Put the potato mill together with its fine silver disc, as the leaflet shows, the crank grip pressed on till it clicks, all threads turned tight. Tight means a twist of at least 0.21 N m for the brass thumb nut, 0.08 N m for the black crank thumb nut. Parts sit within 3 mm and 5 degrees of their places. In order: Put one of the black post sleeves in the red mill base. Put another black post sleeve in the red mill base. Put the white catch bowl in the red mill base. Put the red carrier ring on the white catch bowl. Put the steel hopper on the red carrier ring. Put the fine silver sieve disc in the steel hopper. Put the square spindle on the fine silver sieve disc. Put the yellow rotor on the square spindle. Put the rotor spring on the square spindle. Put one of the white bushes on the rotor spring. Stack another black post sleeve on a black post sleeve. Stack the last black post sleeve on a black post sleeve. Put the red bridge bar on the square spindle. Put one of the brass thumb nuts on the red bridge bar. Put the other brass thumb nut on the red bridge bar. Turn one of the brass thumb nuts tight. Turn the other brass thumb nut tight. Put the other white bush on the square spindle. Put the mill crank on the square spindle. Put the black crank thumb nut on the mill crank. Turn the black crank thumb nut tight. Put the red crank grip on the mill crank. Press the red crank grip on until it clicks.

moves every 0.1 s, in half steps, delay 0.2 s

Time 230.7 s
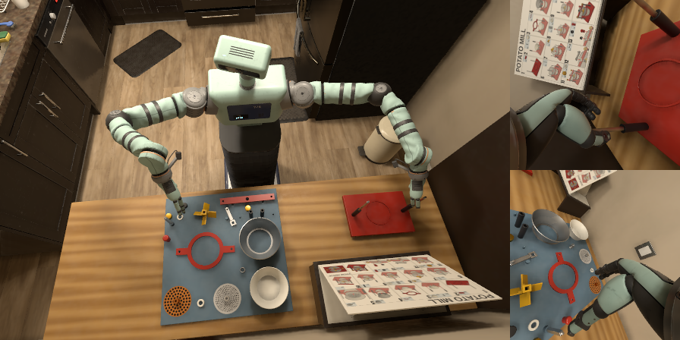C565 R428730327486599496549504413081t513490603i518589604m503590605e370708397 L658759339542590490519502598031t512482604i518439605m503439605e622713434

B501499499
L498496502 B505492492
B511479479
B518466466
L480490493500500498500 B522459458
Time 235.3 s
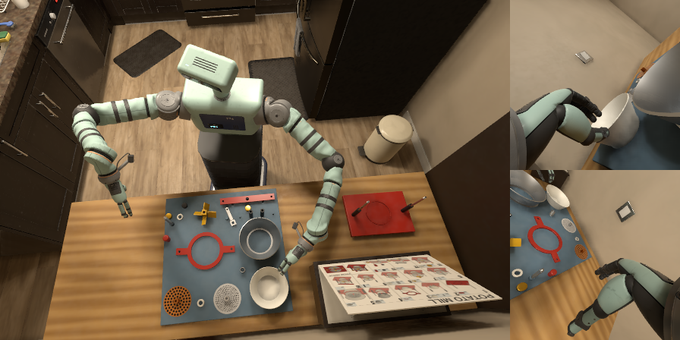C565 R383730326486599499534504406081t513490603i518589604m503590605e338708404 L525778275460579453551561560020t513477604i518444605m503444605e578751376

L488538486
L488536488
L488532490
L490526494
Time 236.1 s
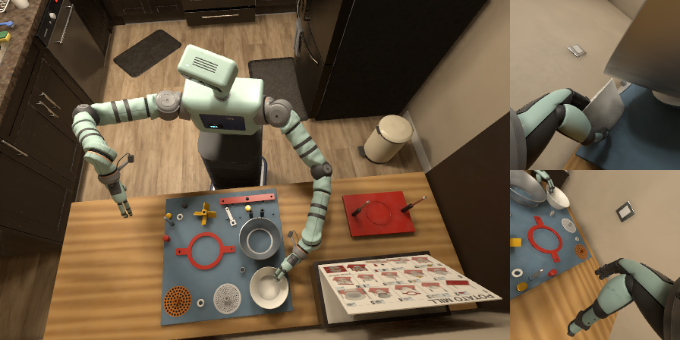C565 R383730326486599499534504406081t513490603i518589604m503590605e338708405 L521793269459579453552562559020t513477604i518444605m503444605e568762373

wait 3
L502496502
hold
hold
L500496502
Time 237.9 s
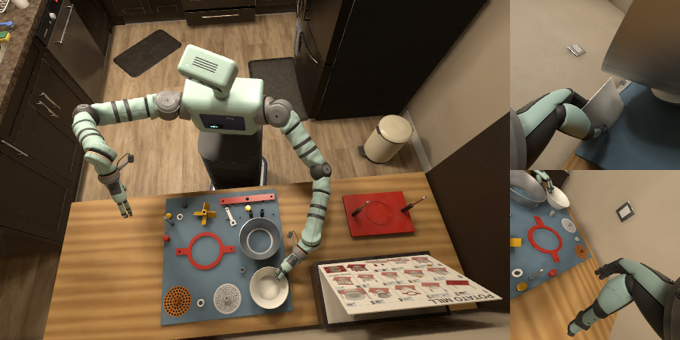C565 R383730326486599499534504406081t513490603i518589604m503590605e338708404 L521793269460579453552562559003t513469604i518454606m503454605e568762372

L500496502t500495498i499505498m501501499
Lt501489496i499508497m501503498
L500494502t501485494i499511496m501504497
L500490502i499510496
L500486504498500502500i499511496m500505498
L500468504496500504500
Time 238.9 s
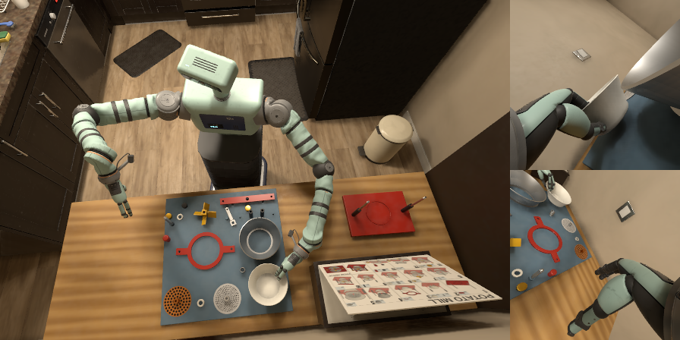C565 R383730326486599499534504406081t513490603i518589604m503590605e338708405 L521781269457576450550566557000t512469604i518458605m504456606e572757373

L500392502
L500392502e514426492
L500390504
L500390504
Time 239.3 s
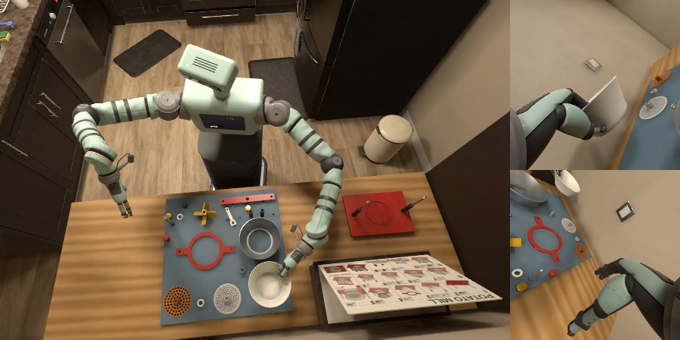C565 R383730326486599499534504406081t513490603i518589604m503590605e338708404 L521755269457575450549566557000t512468604i517458605m504456606e577741372

L500392502
L498396512
L493404528e508440510
L487428540t504484494i499508496m500505497e513448520
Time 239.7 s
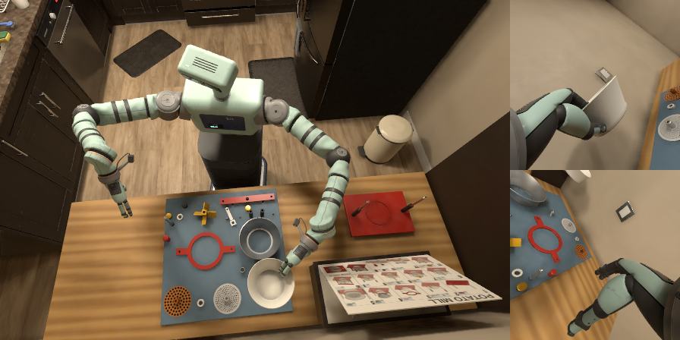C565 R383730326486599499534504406081t513490603i518589604m503590605e338708404 L521735270457575450549566557000t512468604i517458605m504456605e578727372

L485462548e517464526
L489486540
L495496520
hold
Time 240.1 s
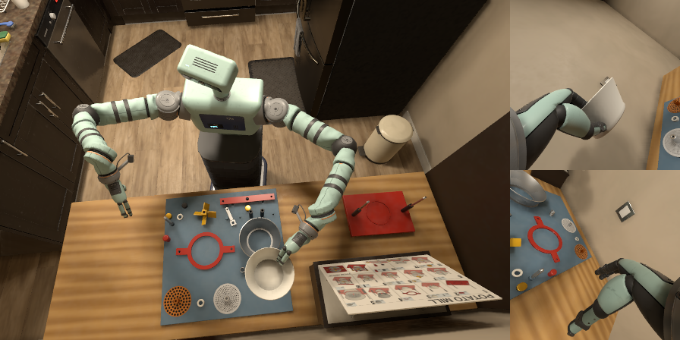C565 R383729326486599498534504406081t513490603i518589604m503590605e338708405 L518726279457575450549566557000t513468604i516457605m504457605e582717377

hold
hold
hold
hold
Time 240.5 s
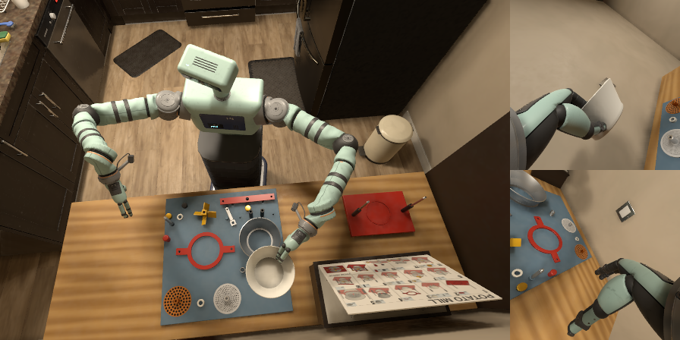C565 R383730326486599499534504406081t513490603i518589604m503590605e338708404 L518726278457575450549566557000t513468604i516457605m504457605e582717377

L498496506t502486494i500511496m500504498
hold
L500496504
hold
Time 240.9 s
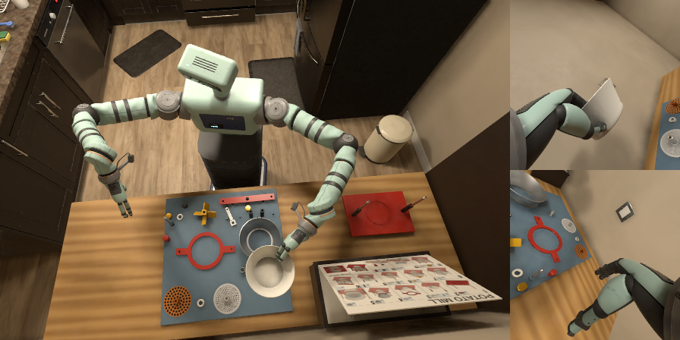C565 R383730326486599499534504406081t513490603i518589604m503590605e338708405 L518726279457575450549566557000t513468604i516457606m503457605e582717378

hold
hold
B500500506
B500500517
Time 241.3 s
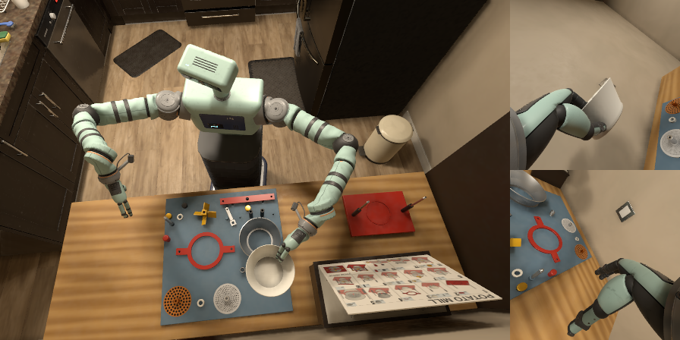C565 R383730326486599499534504406081t513490603i518589604m503590605e338708405 L518726279457575450549566557000t513468604i516457606m503457605e582717378

B499499530
B499499541
B499499551
B499499559
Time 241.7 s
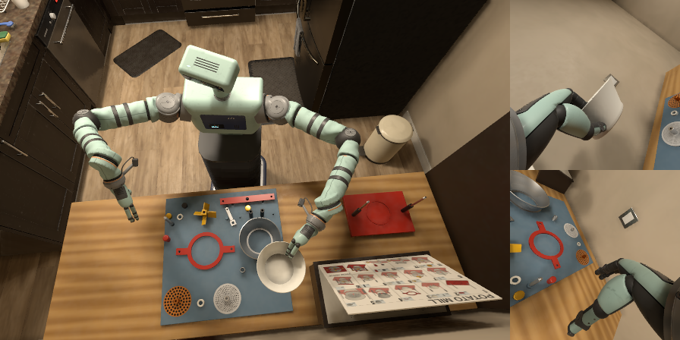C565 R393730320486599497542504409081t513490603i518589604m503590605e342708394 L532726284461575447544566561000t513468604i516457606m503457605e587717388

B499499567
B499499572
B498499575
Lt501485495m500503499 B498499575
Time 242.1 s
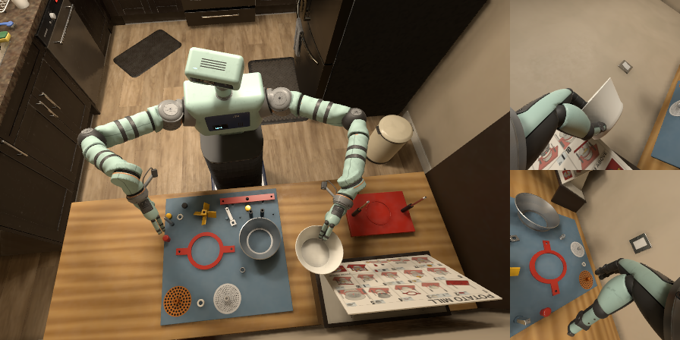C565 R419730308487599495559504420081t513490603i518589604m503590605e354708371 L562726301472575440531566568000t513468604i516457606m503457605e596717414

B499499574
B499499571
B498499566
B498500559
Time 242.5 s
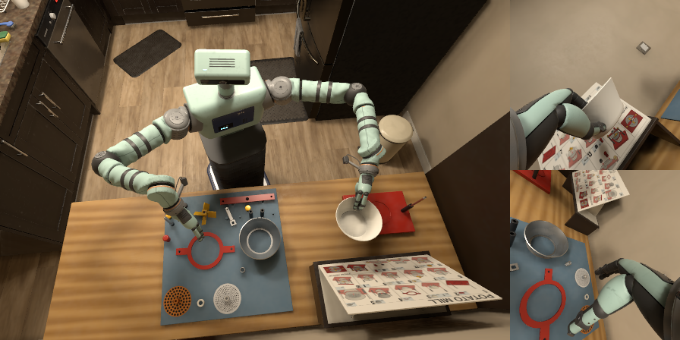C565 R451730302488599492576504435081t513490603i518589604m503590605e374708349 L592726328487575435515566574000t512468604i516457606m503457605e600717445

B499500550
B500499539
B500499528
B499500516
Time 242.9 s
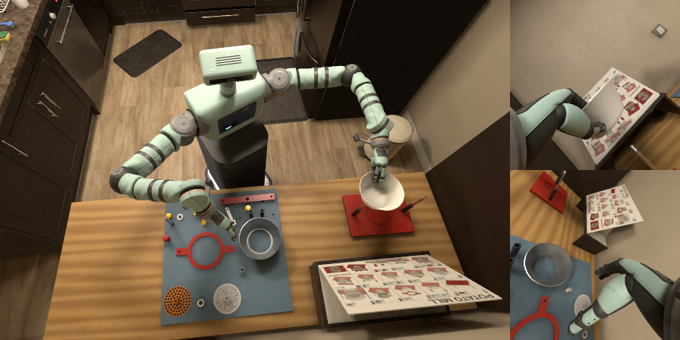C565 R474729303489599490585504448081t513490603i518589604m503590605e390708336 L609726350497575434503566575000t512468604i516457606m503456605e598717467

hold
hold
hold
hold
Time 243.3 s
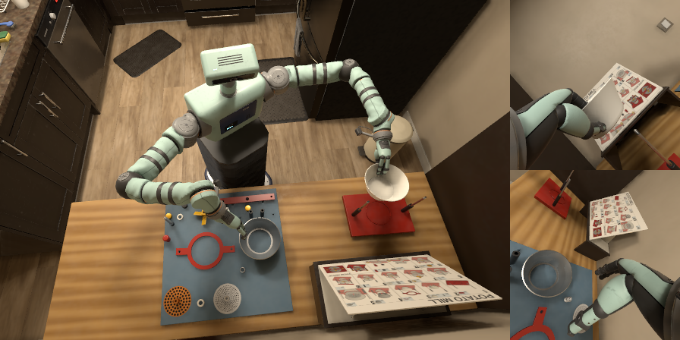C565 R478730303490599490587504450081t513490603i518589604m503590605e393708334 L612726354499575434501566575000t512468604i516457606m503456605e597717471

hold
L518514498500498500500
L538532495500494500500
L556550491500492500500
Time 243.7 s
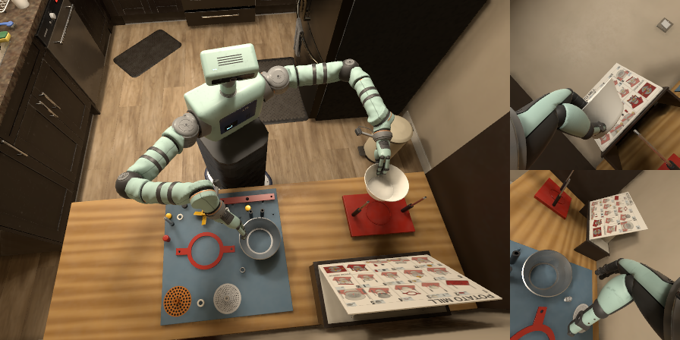C565 R478730303490599490587504450081t513490603i518589604m503590605e393708334 L613727354499575434501566575000t512468604i516457606m503456606e597718470

L568564490500490500500
L564574492500490500500
L552578493500492498500
L536582495502494498500
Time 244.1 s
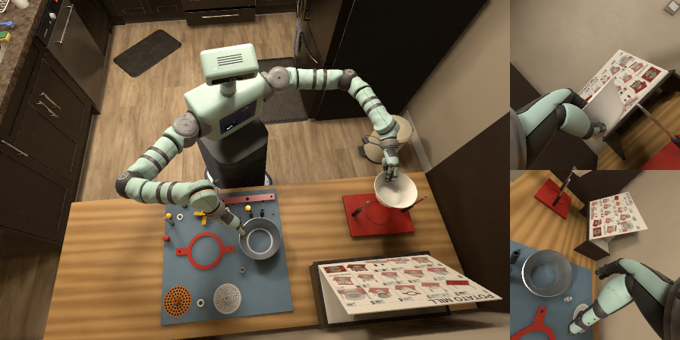C565 R478730303490599490587504450081t513490603i518589604m503590605e393708334 L627742351503576435496565576000t512468604i516457606m503456605e598730464

L520584497e493550476
L508584498502498500500e491548480
L502584500504498500500
L498584500
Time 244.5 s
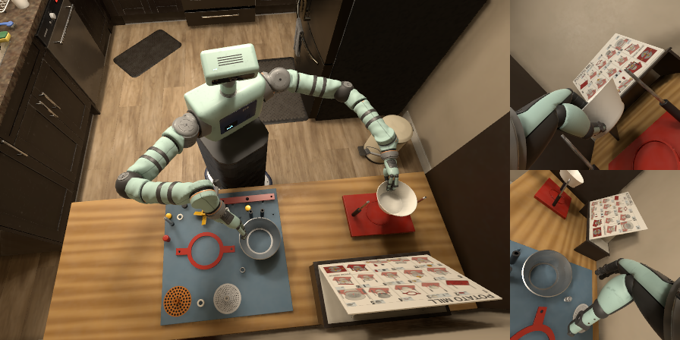C565 R478730303490599490587504450081t513490603i518589604m503590605e393708334 L633763350505577437494564577000t512468604i516457606m503456606e597741460

L496580500504500498500
L496566502
L498548502
L498524502
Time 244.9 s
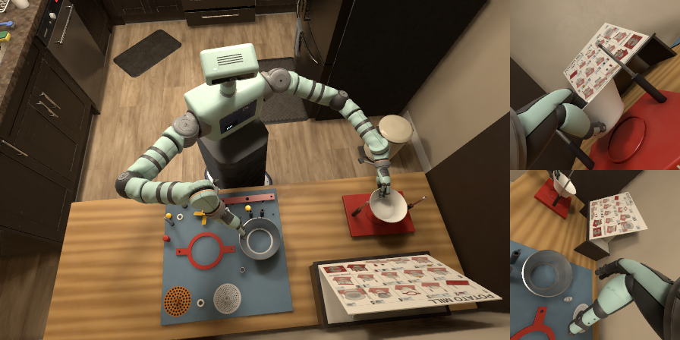C565 R478730303490599490587504450081t513490603i518589604m503590605e393708334 L633781350505579439494562578000t512468604i516457606m503456606e593752457

hold
hold
hold
hold
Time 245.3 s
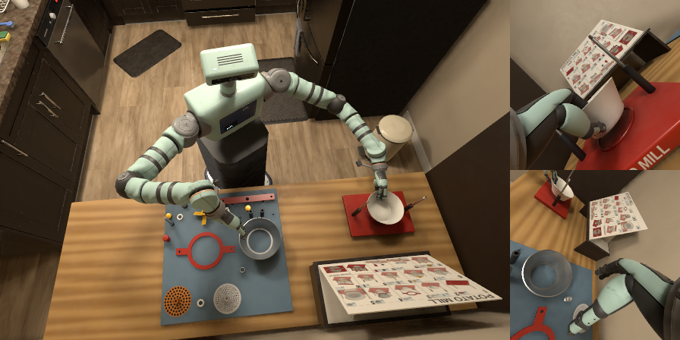C565 R478730303490599490587504450081t513490603i518589604m503590605e393708334 L633783350505579439494562578000t512468604i516457606m503456606e592755456

hold
L500496502
hold
L498494502
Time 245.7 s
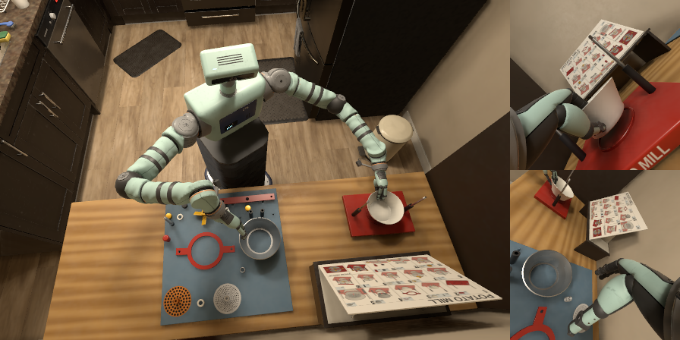C565 R478730303490599490587504450081t513490603i518589604m503590605e393708334 L633783350505579439494562579000t512468604i516457606m503456606e592755456

hold
hold
L500502502500502502500
L502510500498502504500
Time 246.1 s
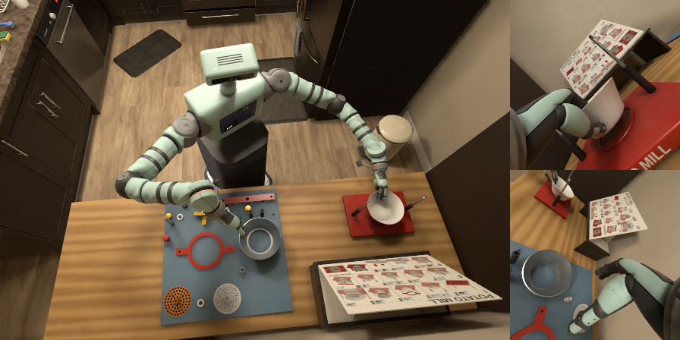C565 R478730303490599490587504450081t513490603i518589604m503590605e393708334 L633783350505579439494562578000t512468604i516457606m503456606e592755456

L502514500
L500510502
L498508502
L498506502
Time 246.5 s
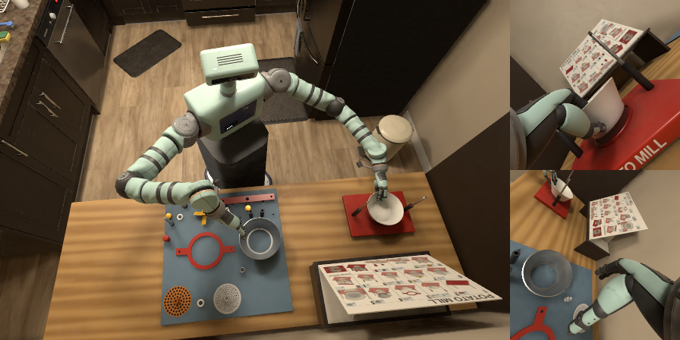C565 R478730303490599490587504450081t513490603i518589604m503590605e393708334 L634786349503578438494562578000t512468604i516457606m503456606e591757454

L498506502
L498506502
hold
hold
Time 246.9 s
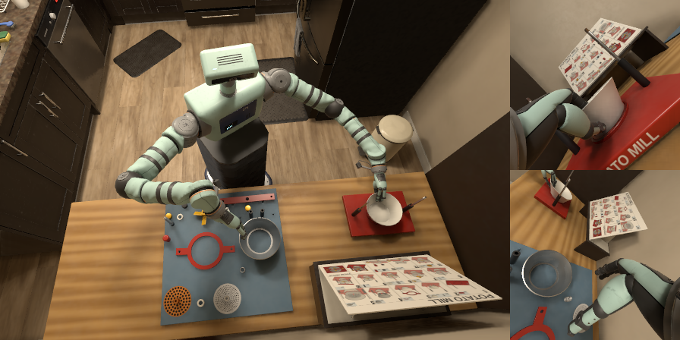C565 R478730303490599490587504450081t513490603i518589604m503590605e393708334 L634788349503578438494562578000t512468604i516457606m503456606e590759453

hold
L498496502500502500500t501492497i500505498m500502499
Lt500499500i500501500m500501500
Lt500501500i500499500m500499500
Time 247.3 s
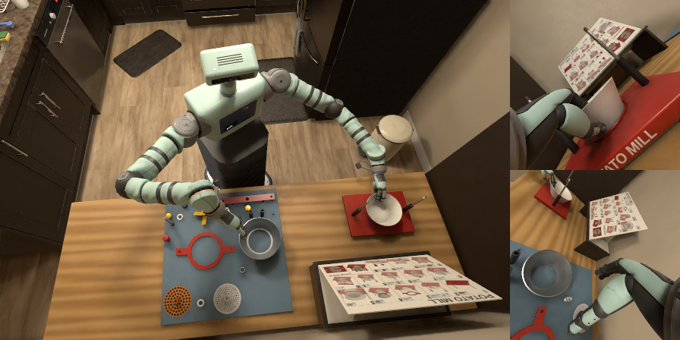C565 R478730303490599490587504450081t513490603i518589604m503590605e393708334 L634789349503578438494562578000t512468604i516457606m503456606e590759452

Lt500501500i500498500m500498500
Lt500502500i500498500m500497500
Lt500502500i500496500m500497500
Lt501507500i500487499m500491500
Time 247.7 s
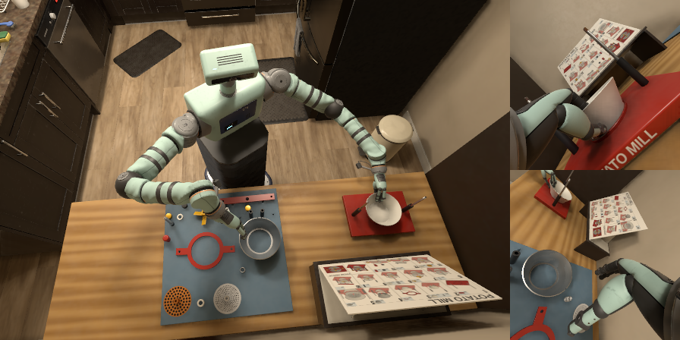C565 R478730303490599490587504450081t513490603i518589604m503590605e393708334 L634788349503578438494562578004t512472605i516457606m502454606e590759452

Lt501508499i501484498
Lt501505500i502489498m501494500
Lt501500500i501497500
L498484508t500498500i501502501
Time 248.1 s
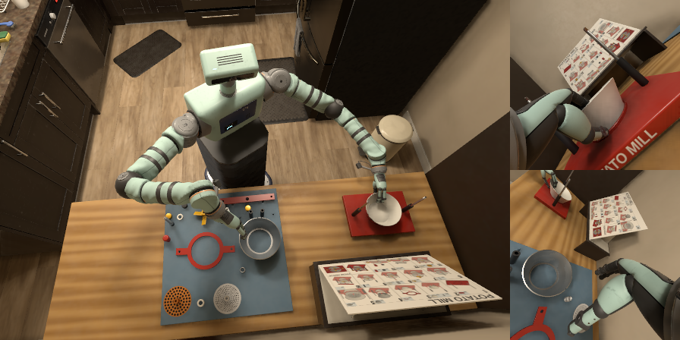C565 R478730303490599490587504450081t513490603i518589604m503590605e393708334 L634789349503578438494562578020t513478604i517444604m503446606e590759452

L496464518
L495448526
L495438530t500499500
L495424526
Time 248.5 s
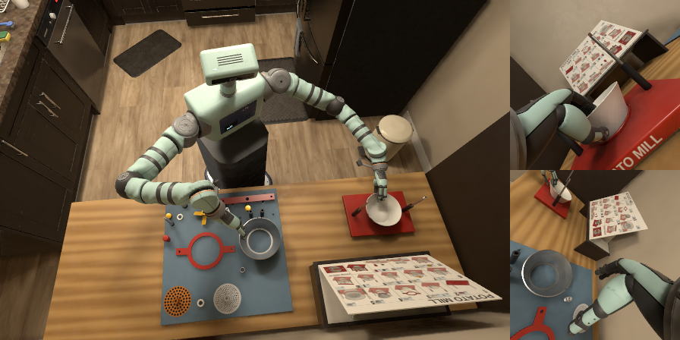C565 R478730303490599490587504450081t513490603i518589604m503590605e393708334 L634780353503578438494562578018t513476604i518446605m503446606e592755458

L498408518
L490400512
L478400513
L465420519
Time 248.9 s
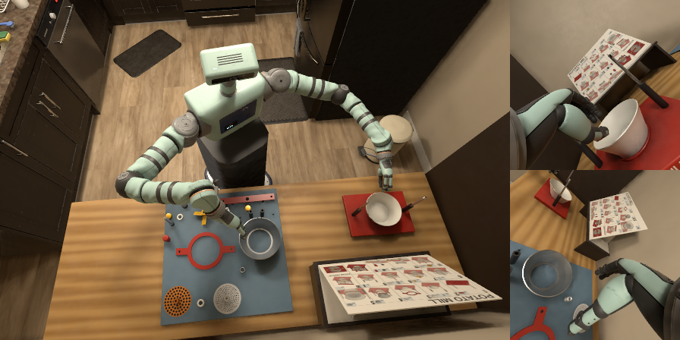C565 R478730303490599490587504450081t513490603i518589604m503590605e393708334 L633764356503578438494562578017t513475605i518446605m503446606e596744465

L455456525
L463484523
L482496512
hold
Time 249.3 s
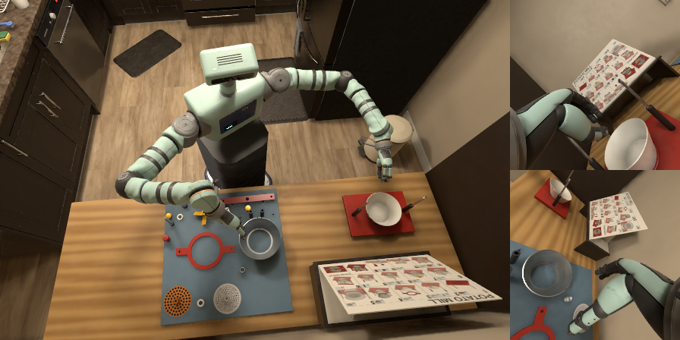C565 R478730303490599490587504450081t513490603i518589604m503590605e393708334 L625753361503578438494562578017t513475605i518446605m503446606e598734474

hold
hold
hold
hold
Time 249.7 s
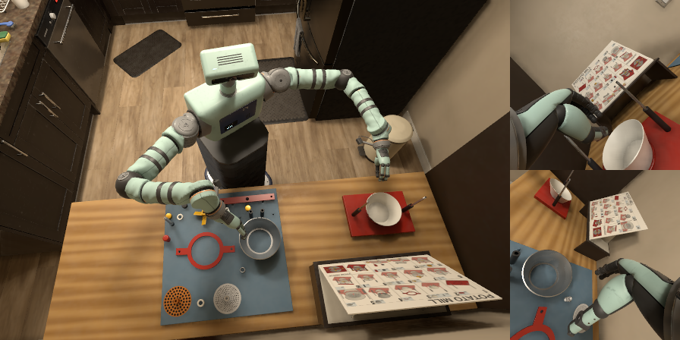C565 R478730303490599490587504450081t513490603i518589604m503590605e393708334 L625753361503578438494562578017t513475605i518446605m503446606e598735474

R496496502
L498496502
R496498502
hold
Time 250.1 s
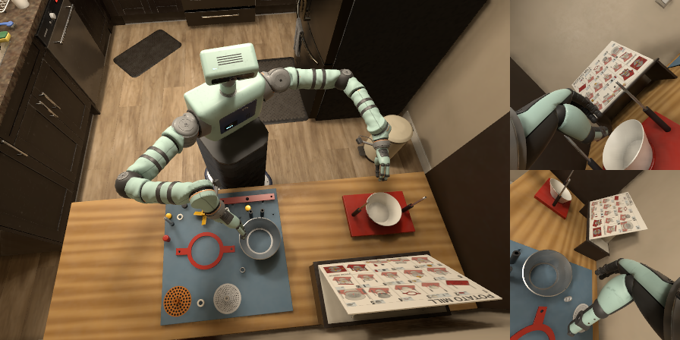C565 R478730303490599490587504450081t513490603i518589604m503590605e393708334 L625753361503578438494562578017t513475605i518446605m503446606e598735474

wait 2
Lt500504501i500495501m500503498
Lt500514502i499483502m501513488
Lt500526501i497472501m501518473
Lt500530498i495472497m501512466
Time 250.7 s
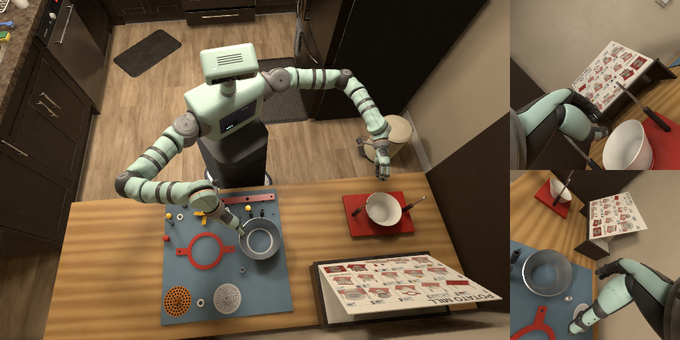C565 R477730303490599490587504450081t513490603i518589604m503590605e393708334 L625753361503578438494562578019t513477605i518443606m504448604e598734474

Lt500523497i496481496m501505470
Lm501500484
Lm500501493
Lm500500497
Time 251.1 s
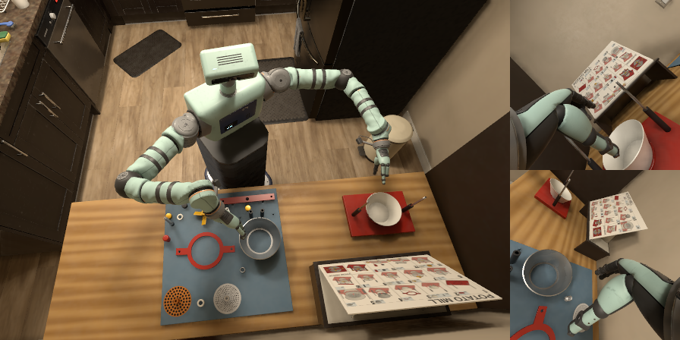C565 R477730303490599490587504450081t513490603i518589604m503590605e393708334 L625753361503578438494562578056t513507604i513414605m505463567e598734474

hold
Ri499500500m500494500
Ri497500500m500472495
Ri496500500m501453477
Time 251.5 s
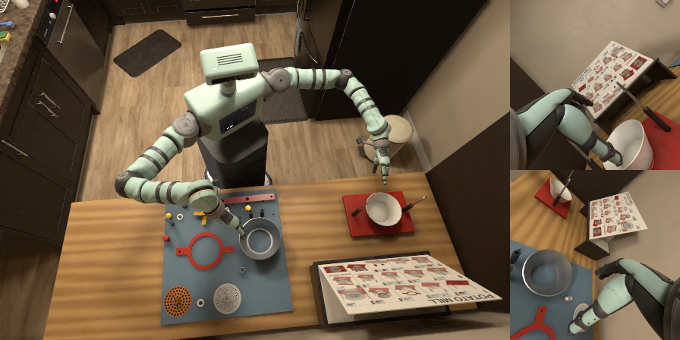C565 R477730303490599490587504450081t513490603i518589604m503588605e393708334 L625753361503578438494562578061t513510603i513411604m505463562e598734474

Ri496500500m502456463
Rm503475466
hold
Rm500498493
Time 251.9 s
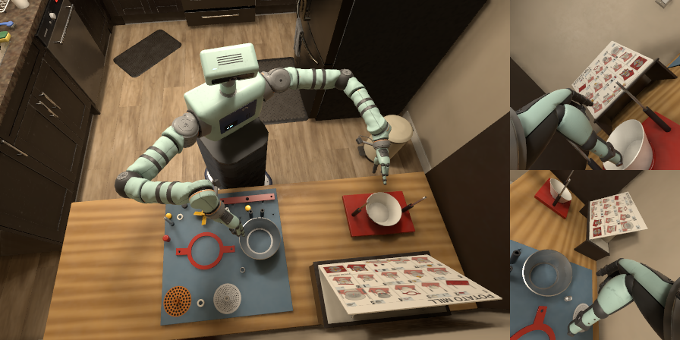C565 R477730303490599490587504450061t513490603i513588604m505537569e393708334 L625753361503578438494562578061t513510603i513411604m505463562e598734474

Rm500500495
hold
B498495499
B494486496
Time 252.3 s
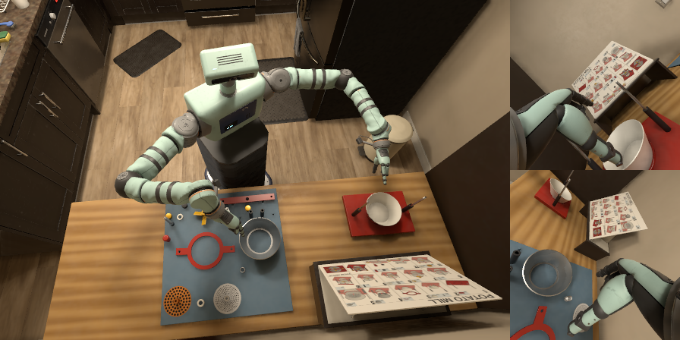C565 R477730303490599490587504450060t513489603i513588604m505537563e393708334 L625753361503578438494562578061t513510603i513411604m505463562e598734474

B489477493
R484498498 B484468490
B481459487
B478453485
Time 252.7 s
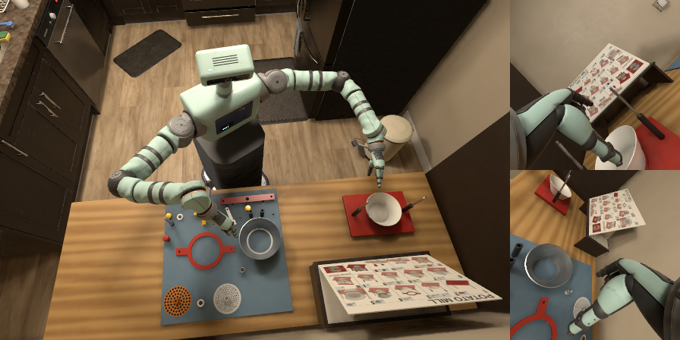C565 R462729301489599490585504448060t513489603i513588604m505537562e380707335 L610753355501578438496562578061t513510603i513411604m505463562e588734470

B475448483
B473444482
B472441482
B471441481
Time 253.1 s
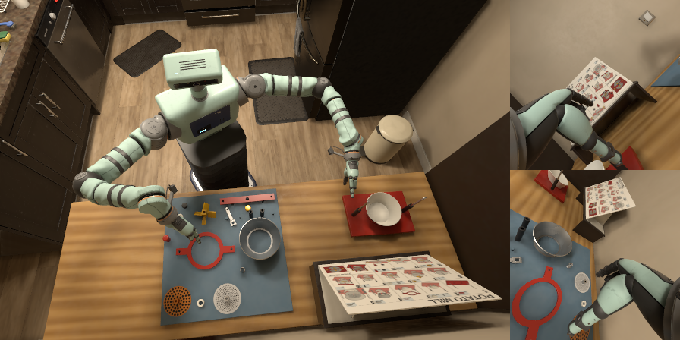C565 R428730296489599490582504444060t513489603i513588604m505537562e350707334 L579753343498578438500562578061t513510603i513411604m505463562e564734460

B472442481
B473444482
B475448483
B478453485
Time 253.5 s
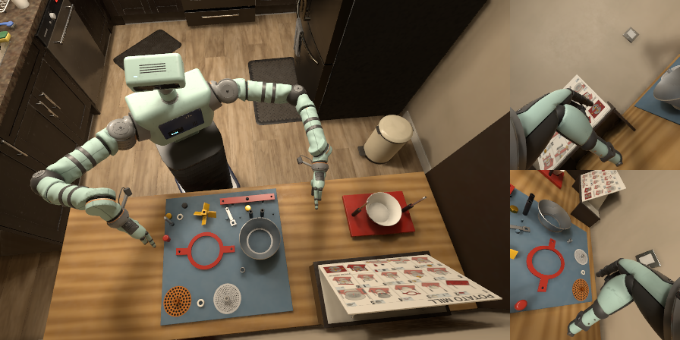C565 R395730294489599491580503440060t513489603i513588604m505537562e315707337 L548753333495578438504562578061t513510603i513411604m505463562e536734449

B481460488
B485468490
B489477492
B494487496
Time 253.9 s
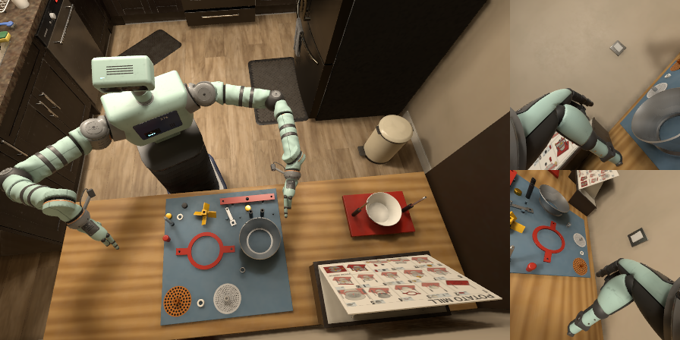C565 R366730294489599492577503436060t513489603i513588604m505537562e291708339 L521753326492578438508562578061t513510603i513411604m505463562e516735443

hold
hold
hold
hold
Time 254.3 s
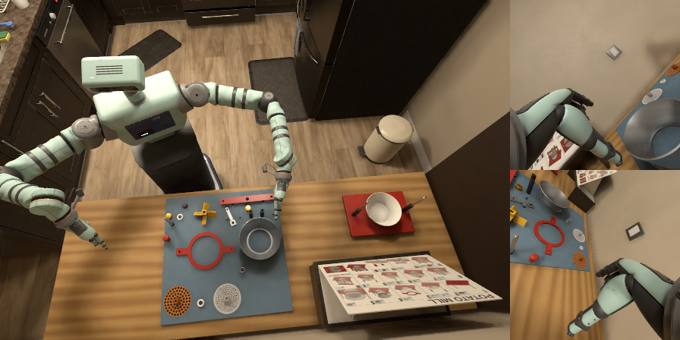C565 R365730294488599492577504436060t513489603i513588604m505537562e287708339 L520753325492578439508562578061t513510603i513411604m505463562e513735442

hold
hold
hold
hold
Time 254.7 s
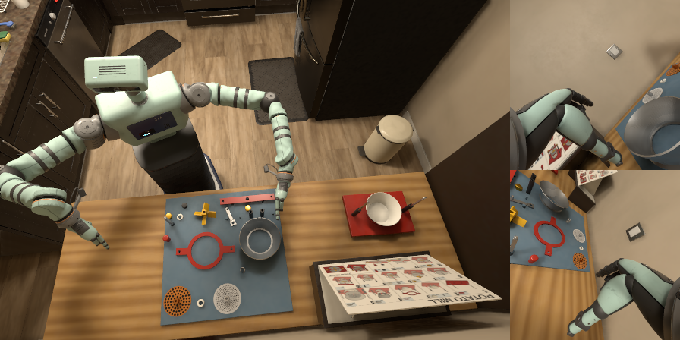C565 R364730294488599491577503436060t513489603i513588604m505537562e287707340 L519753326492578438508562578061t513510603i513411604m505463562e513734442

R518516500500508498500t500501500i500499500 L480506487508498500500t500496501i500501500
R534538501500516498500t500506501i500493500 L455512471518496498500t500491500i500506502
R546558501500524496500t500509499i500488493 L433516458528494499500t500487495i500511497
R556572499500528494500t500512494i500489490 L417520450532494499500t500486489i500515490
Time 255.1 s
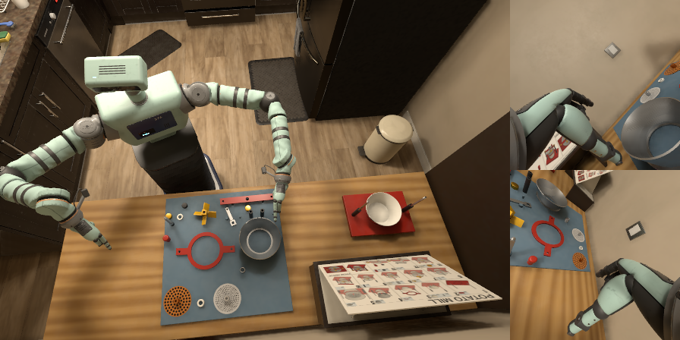C565 R369734294488599492573503431057t513491604i513585605m505537562e289709338 L515755322493582444507557582056t513507604i513413604m505463562e513729438

R562578500502530494500t500513488i500490487 L413520446534492499500t500488487i500512487
R566576502500532494500t500511488i500495493 L413522446536490497500t500493491i500509489
R566576502500532494500t500505493i500496496 L415524446536490497500t500498498i500501500
R566576502500530494500t500504496i500497498 L415524446536490497500t500500499i500500498
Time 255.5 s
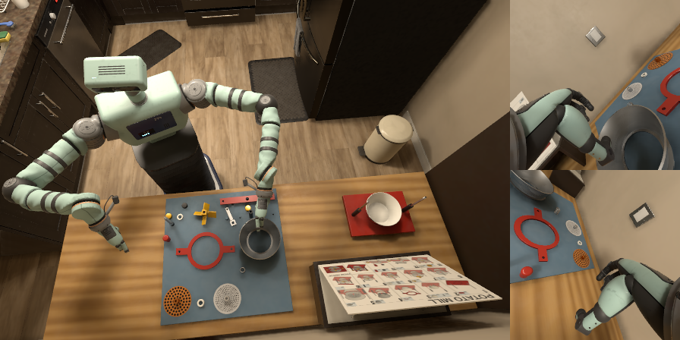C565 R382751294491600496555502417033t513507594i513570593m505537562e300715330 L497761311497594466503534594031t513491592i513430593m505463562e507717420

R566578502500530492500t500502500i500498500 L415528446534492499500i500500499e433492394
R564578502500532492500t501515497i502487496m500500498 L419534450532492499500t500496499i500505497m500500499
R564578502500532494500t500502499i500499499m500499500 L435550462526494499500t500499499i500501499m500501500
R566578502500532494500i500502500 L455566475516496498500t500498499i500501499
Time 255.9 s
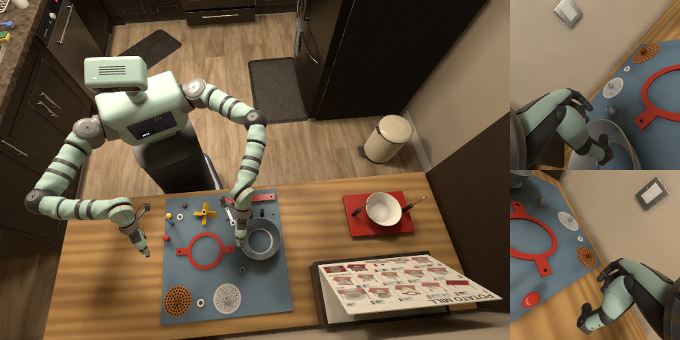C565 R397769293495600499534500406025t513513591i513565591m505537562e316723324 L479769299499600492497508600030t513490591i513432592m505463562e494716398

R566576502500532494500m500500501 L478578489508498498500t501494499i501506499m500500499
R562572502500530494500 L494580500t500499500i500501500m500499500
R544558503500520496500 L500566504
R524542503498512498500 L500548504m500500501
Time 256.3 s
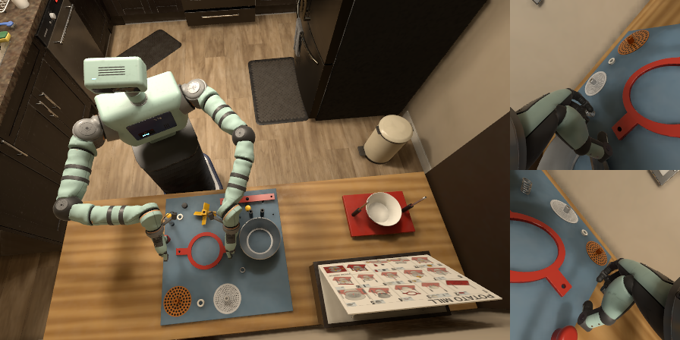C565 R412786293499600500510501401026t513513590i513566591m505536562e335733322 L473786296500600501495499600023t513486590i513436591m505463561e486725390

R508520502 L498524504
hold
hold
R498498502
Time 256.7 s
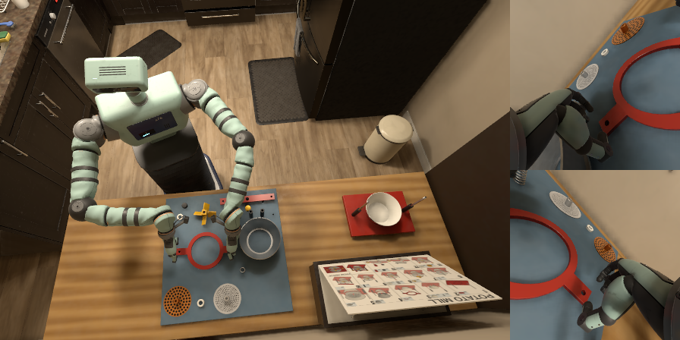C565 R415792293500600500505500400026t513513590i513566591m505537562e339737323 L473792296500600500495500600026t513488591i513434591m505463562e486729390

R500500502 L500500504
R500512500 L500512504
R500526500 L498524504
R498530500 L498528502e488518492
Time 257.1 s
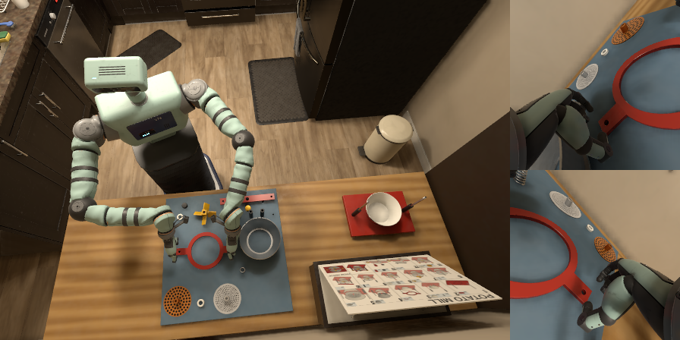C565 R415794293500600500505500400026t513513590i513566591m505537562e339738323 L474794296500600500495500600026t513488591i513434591m505463562e485730390

R498526500 L498524502
R500514502 L498512504
hold
hold
